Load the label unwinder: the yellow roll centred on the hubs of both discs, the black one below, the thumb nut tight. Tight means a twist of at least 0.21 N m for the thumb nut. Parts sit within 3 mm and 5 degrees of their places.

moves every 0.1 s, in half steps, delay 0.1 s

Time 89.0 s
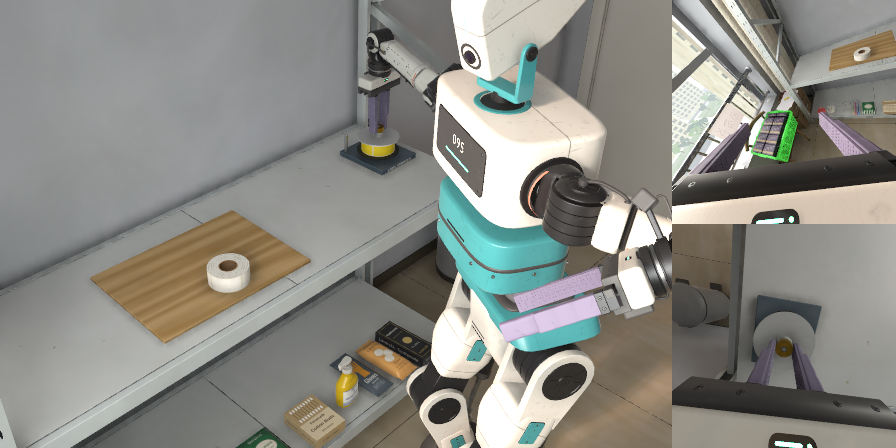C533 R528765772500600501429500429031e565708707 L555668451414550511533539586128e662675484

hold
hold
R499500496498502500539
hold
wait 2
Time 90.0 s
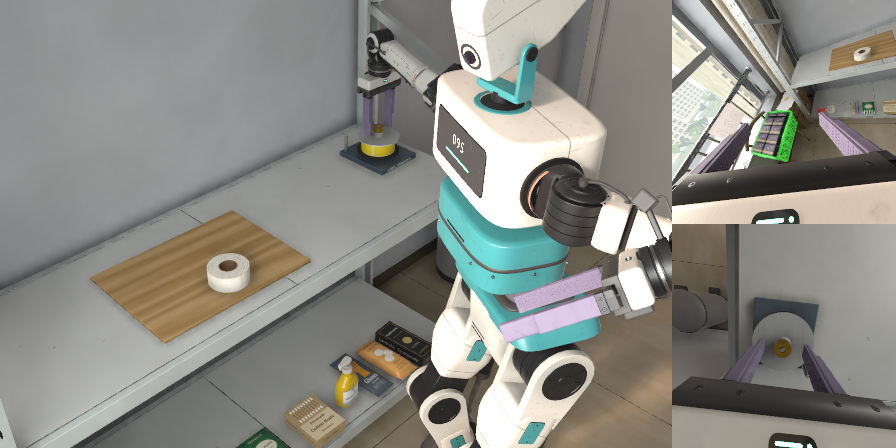C533 R528765772500600500427500431070e565708707 L555668451414550511533539586128e662675484

R500498502500498500500
R500488502504494499500
R500476502508488501500
R500470502513482504500
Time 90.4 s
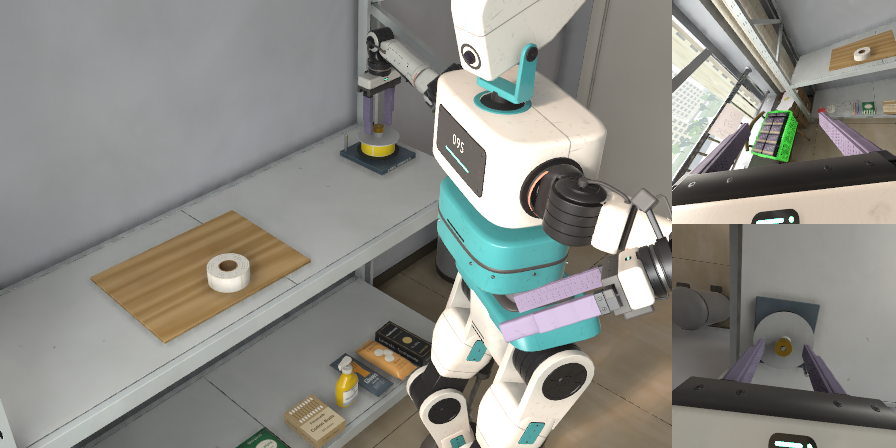C533 R528762772500600503431502428070e566708706 L555668451414550511533539586128e662675484

R502468500515476506500
R502466498517472505500
R503466495519472503500
R503468493519472503500
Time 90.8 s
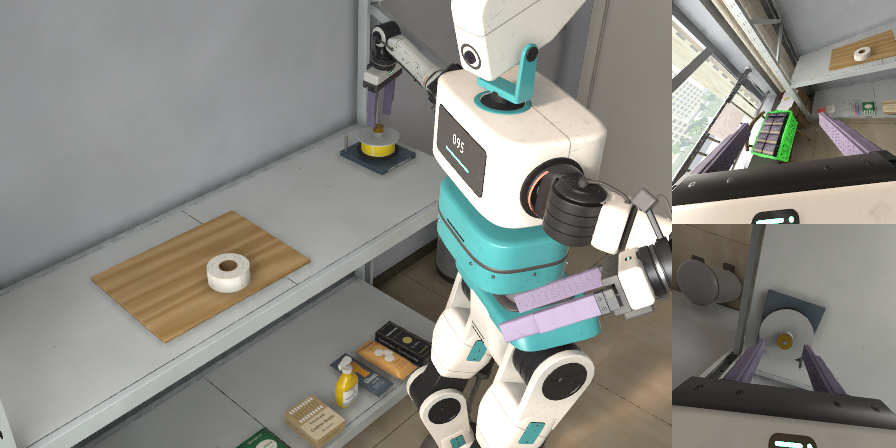C533 R529755772494599516446510416070e575711703 L555668451414550511533539586128e662675484

R504472489517472505500
R506474487517474505500
R508476487515476504500
R506482489512480502500
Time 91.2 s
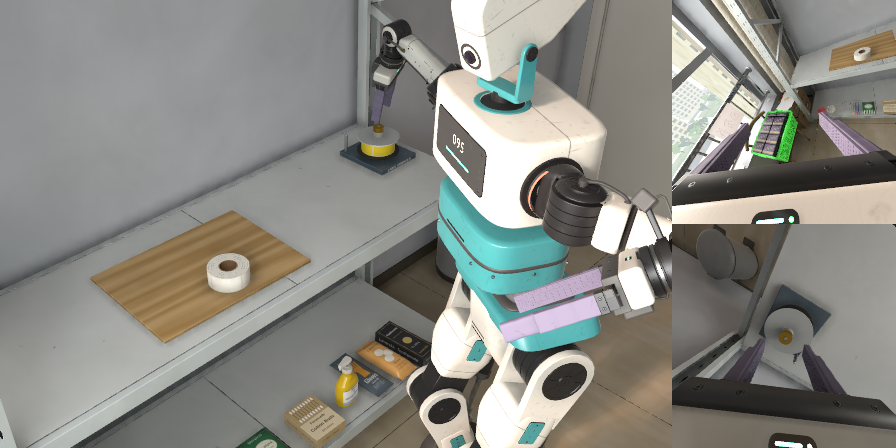C533 R530749769487595527463521409070e584715698 L555668451414550511533539586128e662675484

R503488491509484503500
R501494496
hold
R500500500500500500500
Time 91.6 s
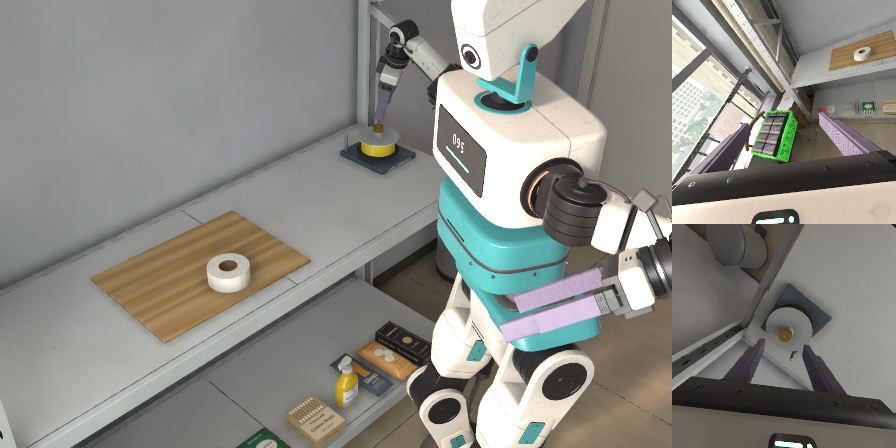C533 R531747768483594530470524408070e587716697 L555668451414550511533539586128e662675484

hold
hold
hold
hold
